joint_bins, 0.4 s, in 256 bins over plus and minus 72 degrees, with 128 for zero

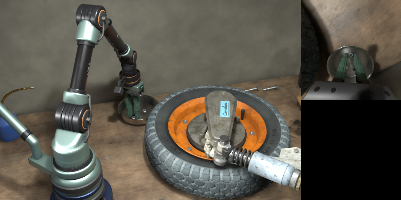R joints -16 34 109 36 11, 388 109 34, 0 0 -100, -8 100 0, 19. Camera -546 -686 971, 64 49 -58, 58 -82 -6

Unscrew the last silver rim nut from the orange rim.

129 106 129 149 130 62
